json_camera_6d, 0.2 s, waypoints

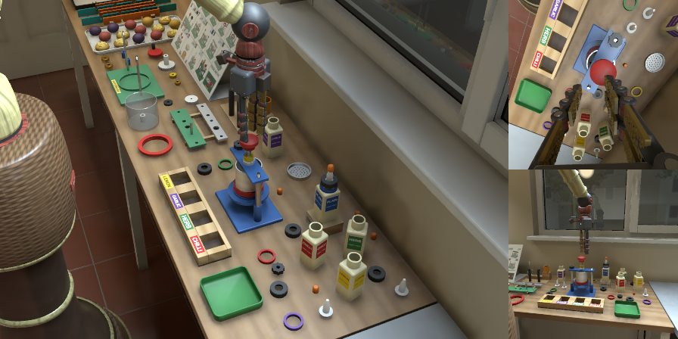R -9 -95 1473, -1 77 63, 59 -51 63, 36. Base. Camera 2001, 1 -77 -64
{"arm": {"position": [-0.009, -0.095, 1.473], "rotation": [-0.809, -0.376, 0.452, 0.588, -0.510, 0.628], "gripper": 0.036}, "base": [0.000, 0.000, 0.000]}

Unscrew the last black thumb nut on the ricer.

{"arm": {"position": [-0.014, -0.105, 1.481], "rotation": [-0.703, -0.461, 0.541, 0.711, -0.441, 0.548], "gripper": 0.036}, "base": [0.000, 0.000, 0.000]}
